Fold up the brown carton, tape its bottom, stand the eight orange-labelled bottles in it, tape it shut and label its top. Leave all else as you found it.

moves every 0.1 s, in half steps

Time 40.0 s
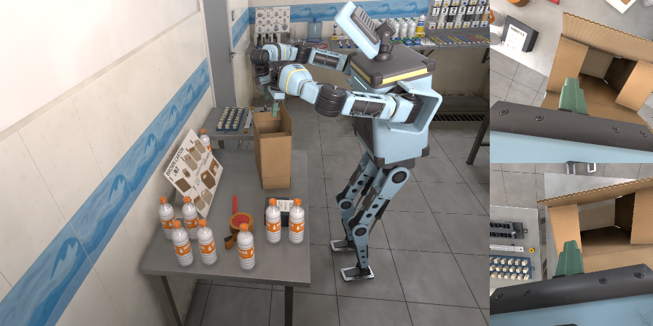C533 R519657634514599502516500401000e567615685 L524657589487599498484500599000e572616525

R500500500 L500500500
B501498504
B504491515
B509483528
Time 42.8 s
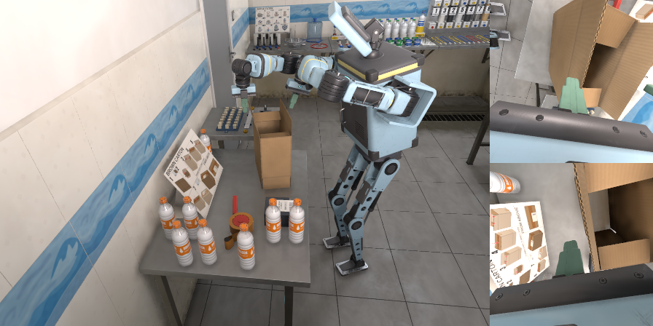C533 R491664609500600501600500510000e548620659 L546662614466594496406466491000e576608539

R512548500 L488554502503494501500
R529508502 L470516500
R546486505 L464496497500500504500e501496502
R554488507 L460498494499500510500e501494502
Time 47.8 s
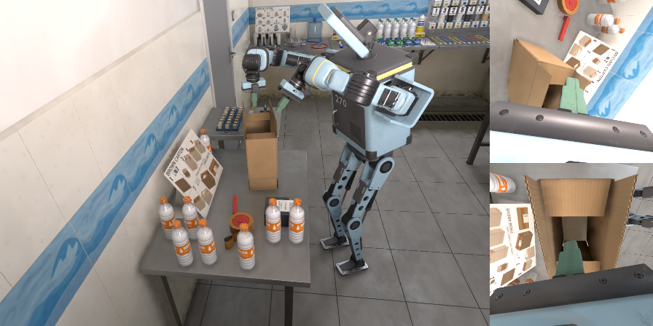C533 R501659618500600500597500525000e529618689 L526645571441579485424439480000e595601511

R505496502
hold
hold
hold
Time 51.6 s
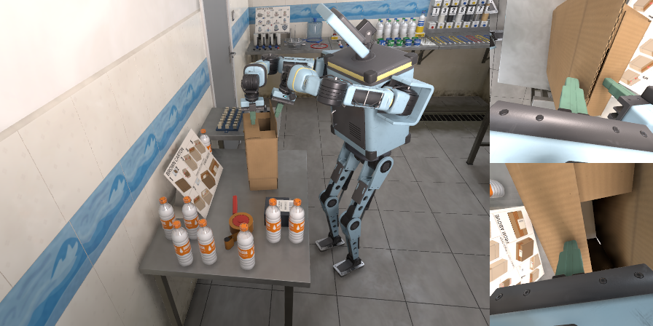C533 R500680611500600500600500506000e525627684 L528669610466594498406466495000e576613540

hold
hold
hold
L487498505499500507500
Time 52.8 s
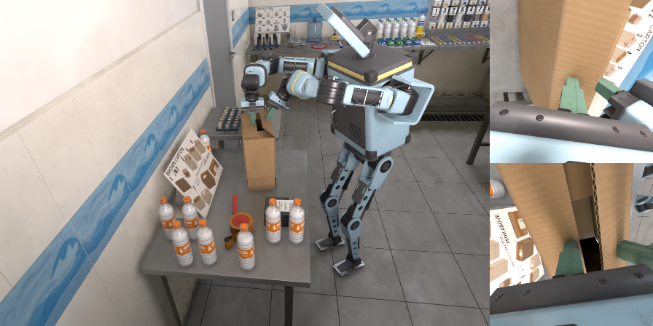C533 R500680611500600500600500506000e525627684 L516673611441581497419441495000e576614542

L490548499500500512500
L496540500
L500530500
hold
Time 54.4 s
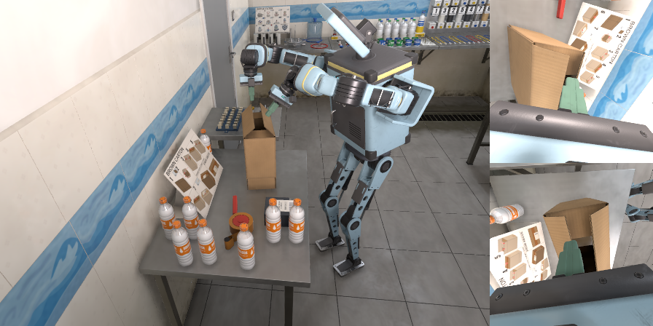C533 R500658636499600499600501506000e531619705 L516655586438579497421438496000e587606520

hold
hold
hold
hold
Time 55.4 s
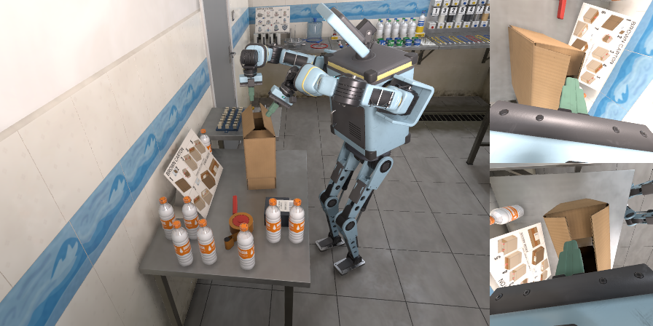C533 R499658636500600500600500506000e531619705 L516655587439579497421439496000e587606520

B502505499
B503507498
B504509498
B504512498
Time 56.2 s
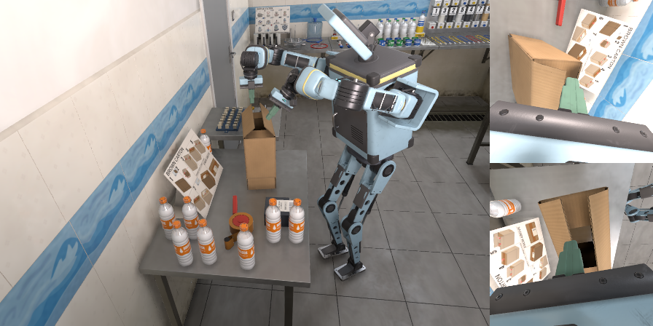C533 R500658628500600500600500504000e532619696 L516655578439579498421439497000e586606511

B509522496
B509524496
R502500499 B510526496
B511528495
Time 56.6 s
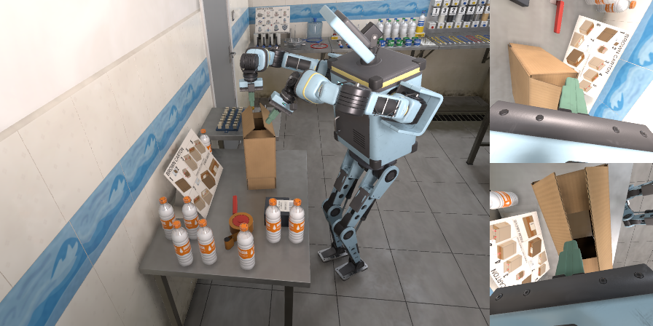C533 R500658618500600500600500503000e533619686 L515655568439579498421439497000e584606500

B512530495
B513531495
B514532495
B514534494
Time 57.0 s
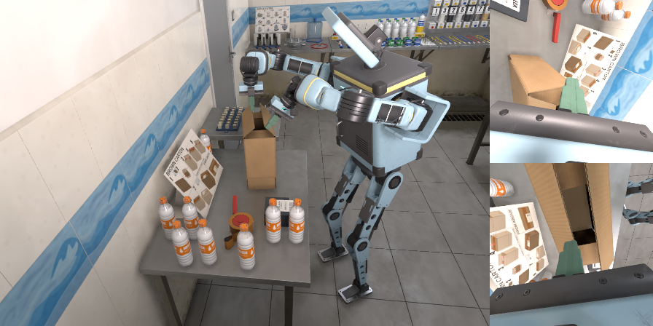C533 R499658606500600500600500502000e534619673 L514655555439579499421439499000e582606487

B514535494
B515536494
B515537494
B515538494
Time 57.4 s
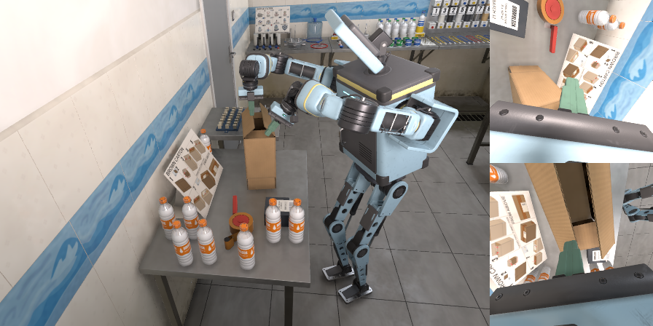C533 R499658591500600500600500500000e534619658 L513655541439579501421439500000e580606471

B516539493
B516540493
B516540493
B517540494
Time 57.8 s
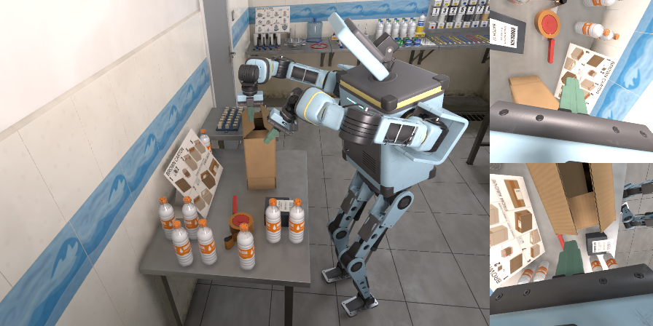C533 R498658576500600500600500498000e535619642 L511656525439579502421439502000e576606453

B517541493
B517541493
B516540493
B516540494
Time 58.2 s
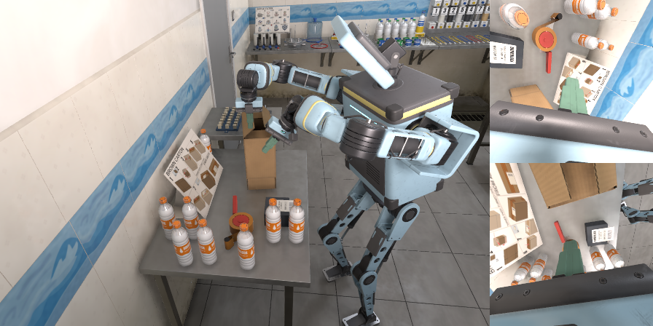C533 R497658559500600500600500496000e535619625 L509656508439579503421439503000e573606436

B516540494
B516540493
B516539493
B516538494
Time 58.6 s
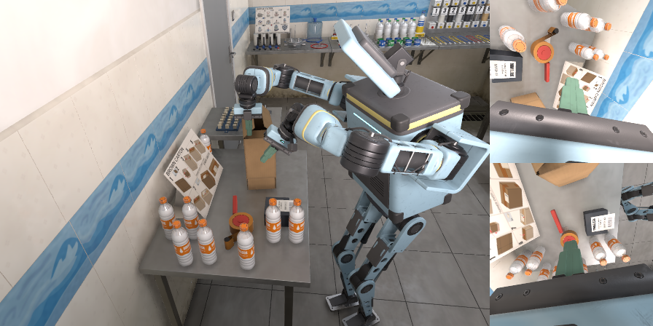C533 R496658543500600500600500494000e535619608 L507656492439579504421439505000e569606418

B515537494
B515536494
B514535494
B514534494
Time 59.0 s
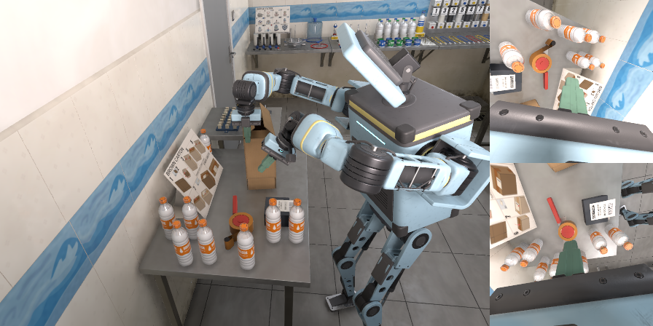C533 R494658529500600500600500492000e535619593 L504656478439579505421439506000e565606403

B513532495
B513531495
B512529495
B511528495
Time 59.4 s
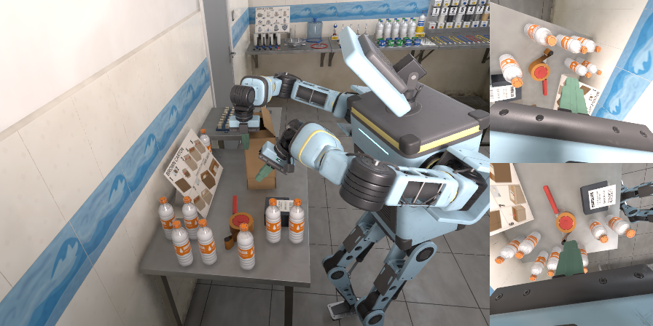C533 R492658517500600500600500490000e534619580 L502656465439579506421439508000e561606389

B510526496
B510524496
B509522496
B508520497
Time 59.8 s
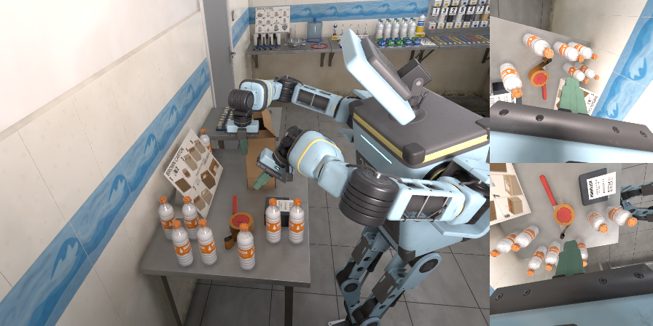C533 R491658507500600500599500489000e534619570 L500656455439579507422439509000e559606379

B507518497
B507516497
B506514498
B505512498
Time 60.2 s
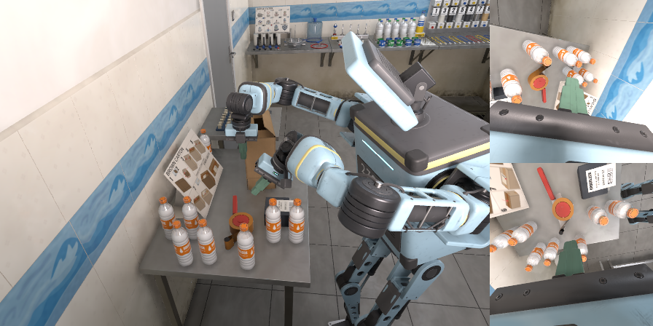C533 R490658500500600500599500488000e533619563 L498655449439579508422439509000e556606371

B504509498
B503507499
B501504500
B500502500
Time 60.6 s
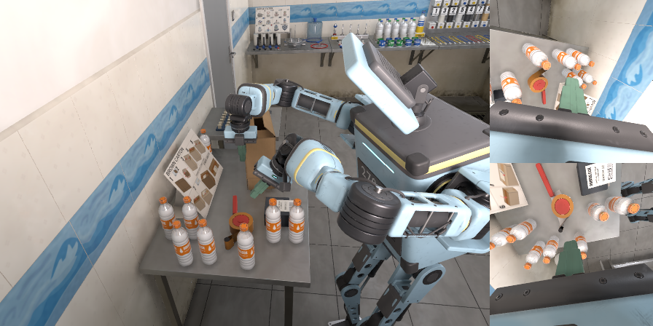C533 R490658497500600500599500488000e533619560 L497656446439579508422439509000e556606368

hold
hold
hold
hold
hold
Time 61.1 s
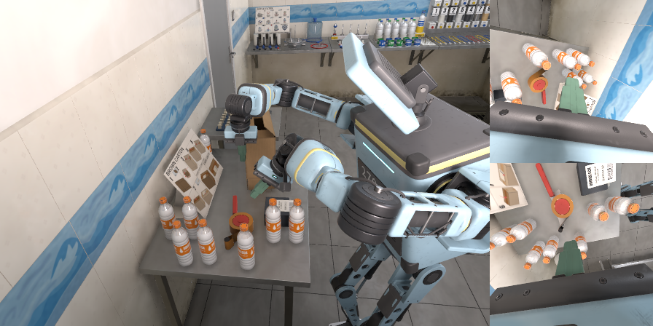C533 R490658497500600500599500488000e533619560 L498656446439579508422439509000e556606368

hold
R494522510497526499540
R487544518495554498540
R486554524495564498540
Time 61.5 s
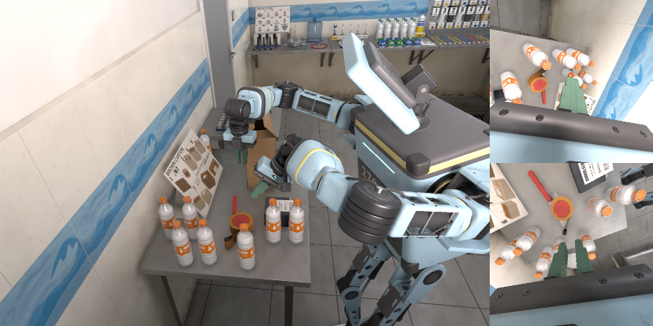C533 R488665500500600498593499463022e534622561 L498656446439579508422439509000e556606368

R486552524495564498540
R486552521494564497500
R486552521494566497500e511518519
R486552521495566496500e512514518
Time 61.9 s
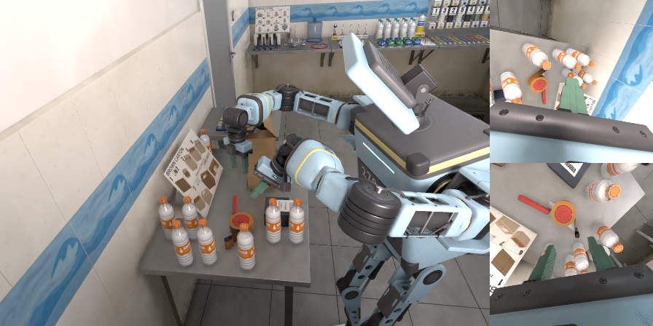C533 R485676505500600493565495424055e536627566 L498656446439579508422439509000e556606368

R487552523495564496500
R486552524494564494500
R486552524494564494500
R485550522494564494500
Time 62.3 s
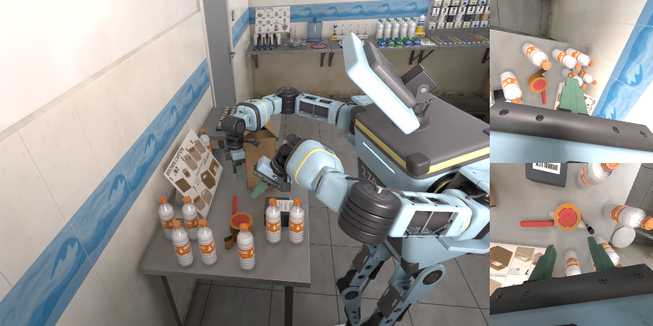C533 R482687510501599490522490403055e537631569 L498656446439579508422439509000e556606368

R486552521493564492500
R486552521493564492500e508516510
R487552523493564492500e504514507
R486550521495562491500
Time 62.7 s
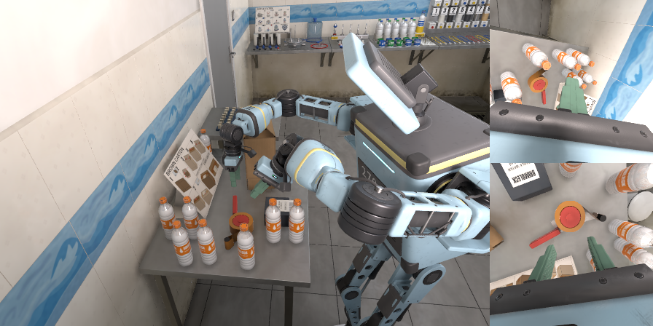C533 R479698514501599485474486405055e539635571 L498656446439579508422439509000e556606368

R486552521494564489500
R485550522494564489500
R486552524494564489500
R487552523495562487500
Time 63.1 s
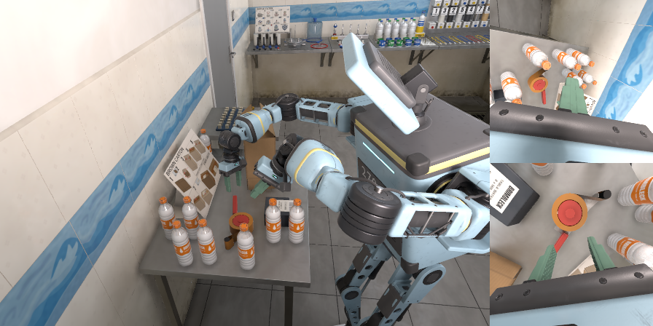C533 R476710519501598481432486428055e539640571 L498655446439579508422439509000e556606368

R486552521495562487500e498516496
R486552519495562487500e497516495
R487550518495562487500e499520494
R489554517495562487500e499522494
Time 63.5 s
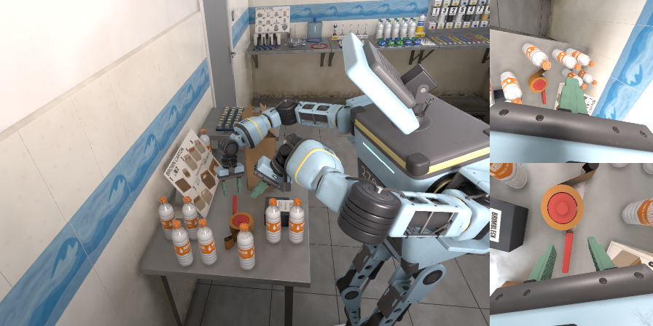C533 R473721523501597477406493467055e539645570 L498655446439579508422438509000e556606368

R490558515495560487500
R495574512496544489500
R494578506497526495500
R499554503499510498500
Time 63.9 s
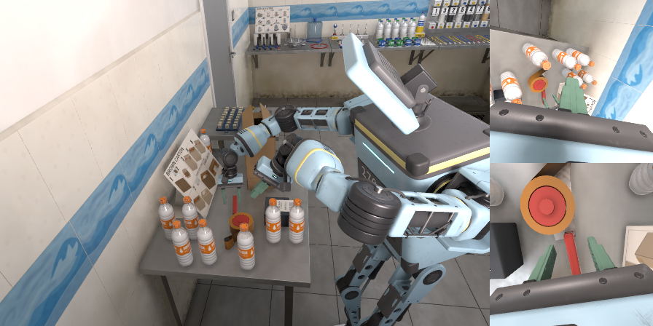C533 R472736525501597474400500495055e538652567 L498656446439579508422439509000e556606368

R500520500
hold
hold
R506524503
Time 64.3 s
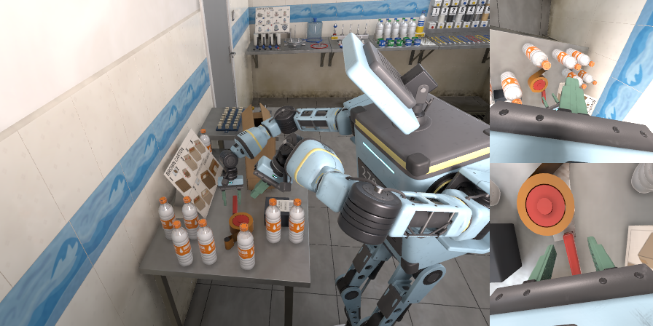C533 R472737525501597474400500495055e537653566 L498655446439579508422439509000e556606368

R510548506
R510560506502502499500
R506556503
R504556503e495526478
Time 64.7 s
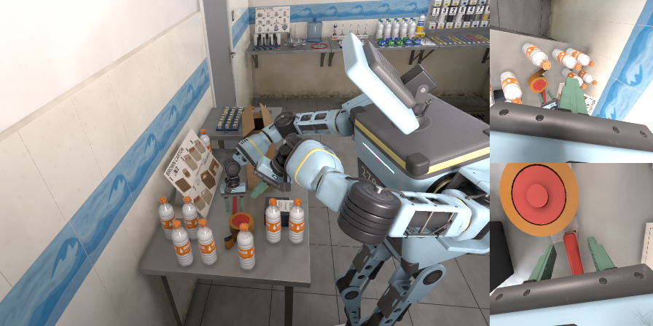C533 R474750526501597474400500496055e538659564 L498656446439579508422439509000e556606368

R501554502e494524476
R500534500
hold
R497498499
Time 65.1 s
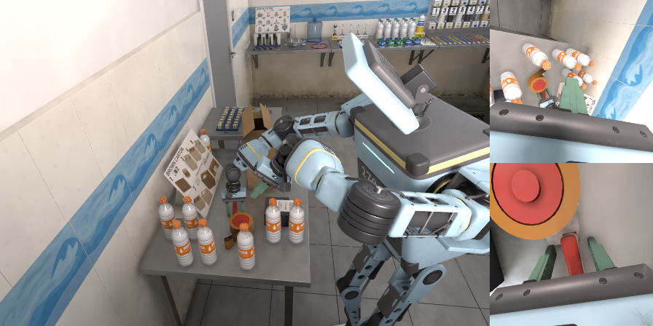C533 R474756526501597475400500496055e537662561 L498656446439579508422439509000e556606368

R500498500500502500460
R500500500500500500460
R500500500500500500460
R499500498500500500460
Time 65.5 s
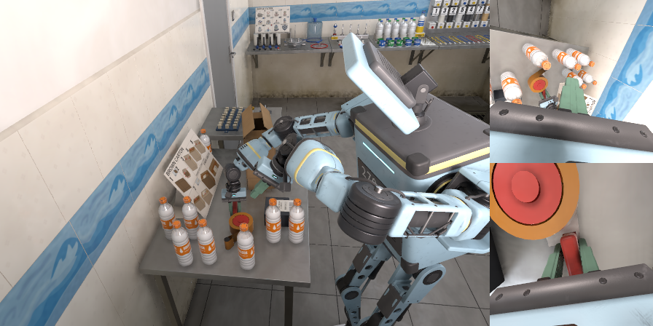C533 R474756526501597475400500497022e537662561 L498656446439579508422439509000e556606368

R500500500
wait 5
R498500501
hold
hold
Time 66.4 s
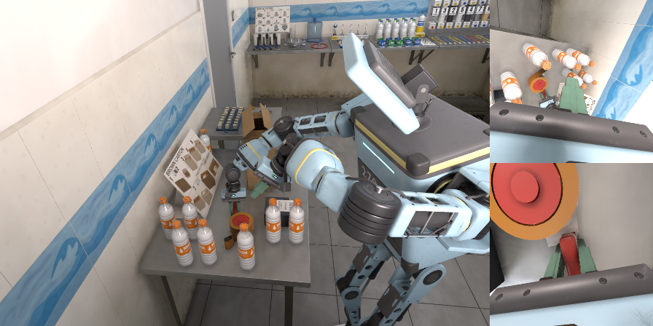C533 R474756526501597475400500496022e537662560 L498656446439579508422439509000e556606368

R499458503
R501414502
R499388498
R503388496
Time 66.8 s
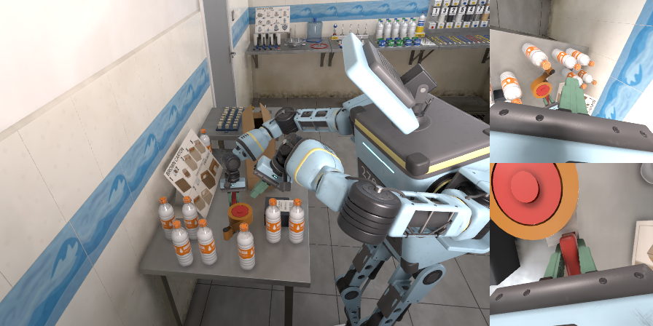C533 R474739527500597476400500496022e538654567 L498655446439579508422439509000e556606368

R501390497e512448530
R499390498e512448526
R502394499e512454521
R502394499e510460518
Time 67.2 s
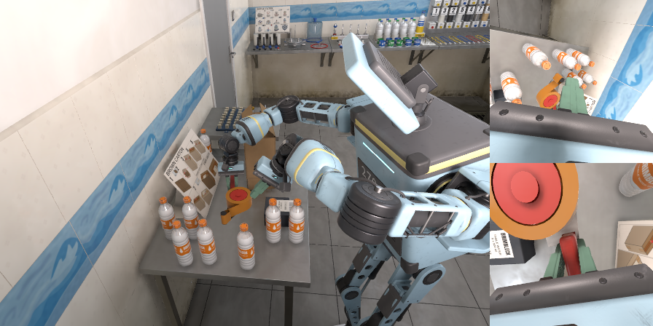C533 R474716527501597476400500496022e541644573 L497656446439579508422439509000e556606368

R502394499e508462514
R501394497e506464511
R499392498e506464506
R501394497e504464503
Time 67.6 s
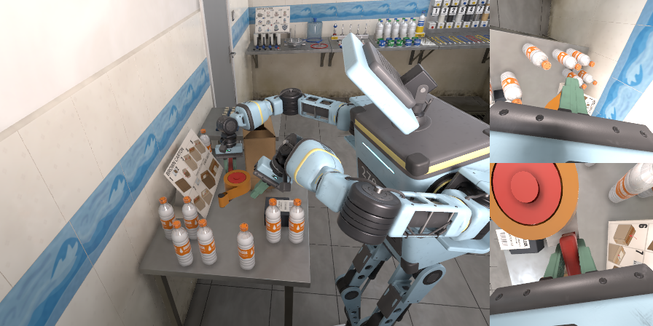C533 R474693527501597476400500496022e542636575 L498655446439579508422439509000e556606368

R502394499e503464501
R502398499e499466498
R499394498e496464493
R499394498497500499500e497464490
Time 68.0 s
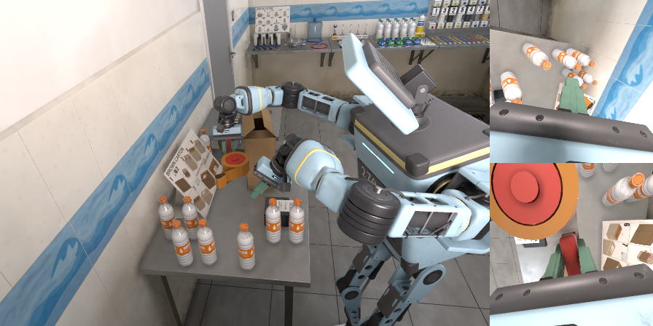C533 R474671527501597476400500497022e542628575 L498656446439579508422439509000e555606368

R501392497e495462487
R502404499e494466485
R502438499e497478490
hold
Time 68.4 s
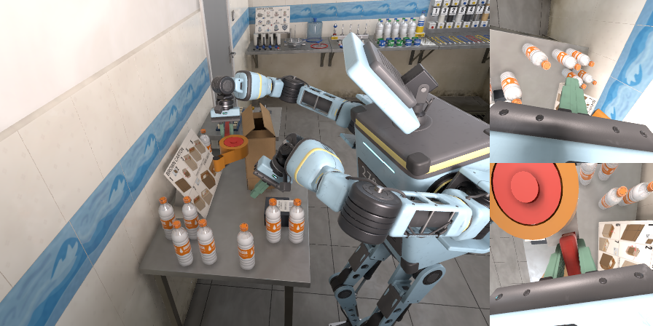C533 R474654526501597475400500496022e542621572 L498655446439579508422439509000e556606368

R500500500
hold
R500496500
R502496499497500499500 B501497495
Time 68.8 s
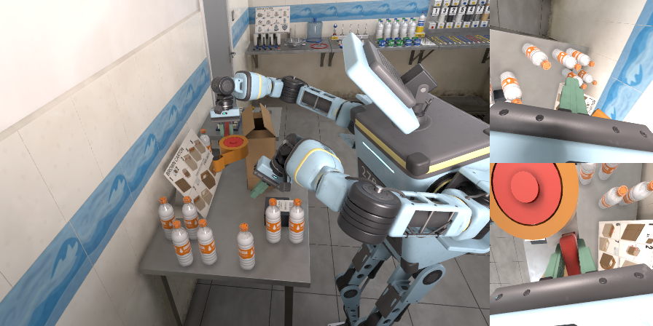C533 R474654526501597475400500497022e541621572 L498656446439579508422439510000e556606368

B503492486
B505487475
B506481465
R498500505495500498500 B508476456
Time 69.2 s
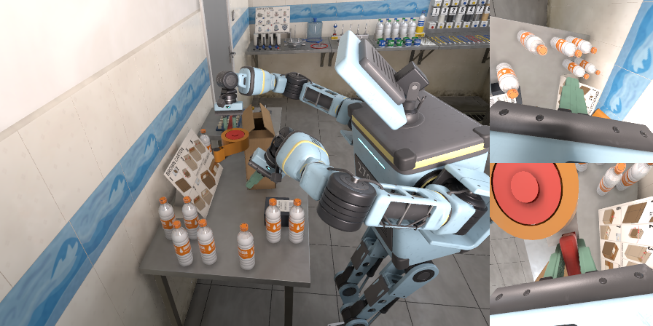C533 R477654544499597475400500505022e547621582 L494656462440579513423439516000e547606378

B509472449
B510469442
B511466437
B512464434
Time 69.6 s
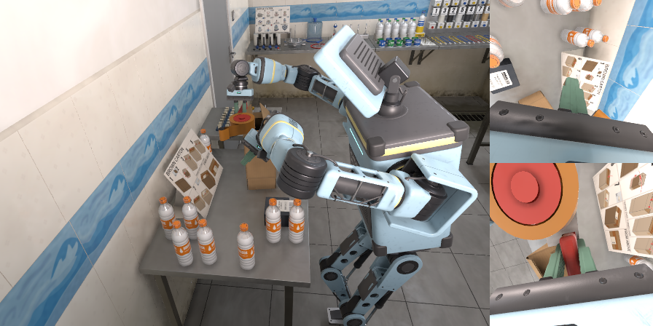C533 R488654581494597475403500522022e562621605 L490656497443579523427439529000e528606403

B512462432
B511462432
B511463433
B511465435
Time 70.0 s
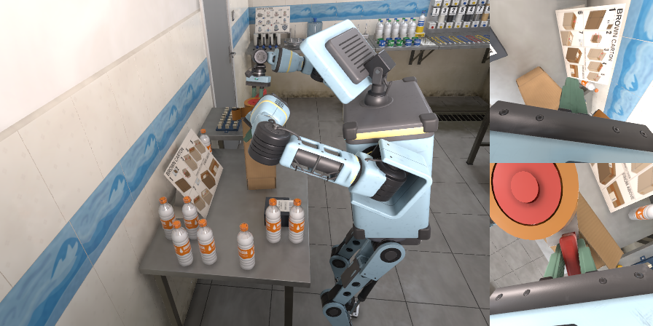C533 R508655621489597476409500542022e586621629 L493656539449579534434439544000e512606439

B510468440
B509471446
B508475454
B507480462
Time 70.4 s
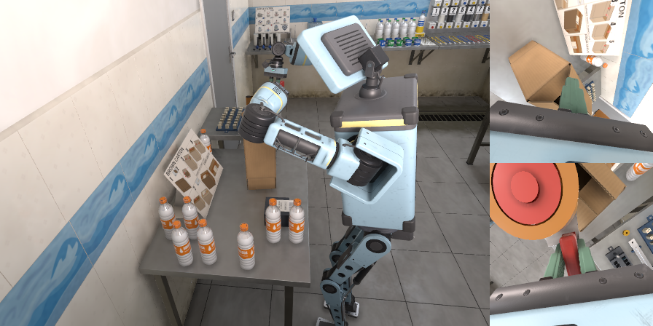C533 R529655648486597478417500555022e608621644 L501656569455579542442439554000e504606469

B505485471
B504490481
B502495492
hold
